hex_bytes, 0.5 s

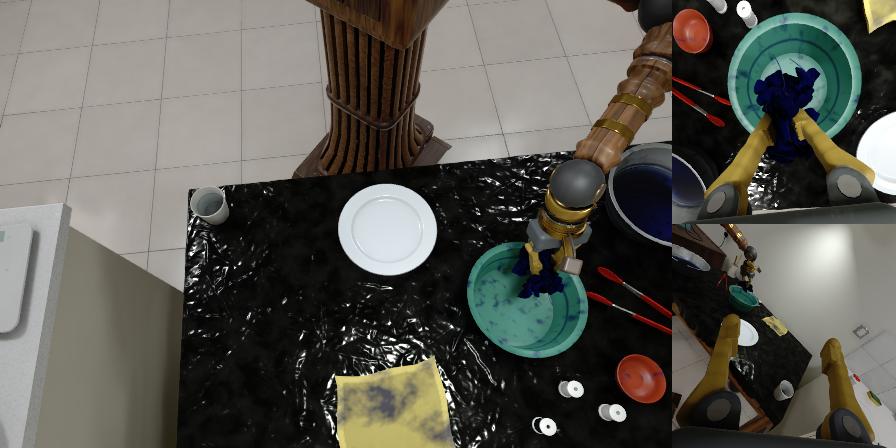R -232 539 728, 55 6 -83, -76 -37 -53, 100. L 340 783 217, 5 93 -38, -99 0 -15, 3. Camera 958, -5 93 37, 100 5 0

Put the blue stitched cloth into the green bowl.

8008008008008008000007A57F19EA800800800F32
